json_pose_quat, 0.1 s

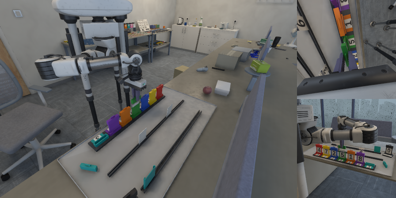R 556 68 140, 0 0 -100, -91 -42 0, 13. Base. Camera 1147 -172 567, -73 39 -56, 46 89 2
{"arm": {"position": [0.556, 0.068, 0.140], "rotation": [0.000, 0.844, -0.537, -0.002], "gripper": 0.013}, "base": [0.000, 0.000, 0.000]}

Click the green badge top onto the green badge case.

{"arm": {"position": [0.556, 0.068, 0.138], "gripper": 0.000}}
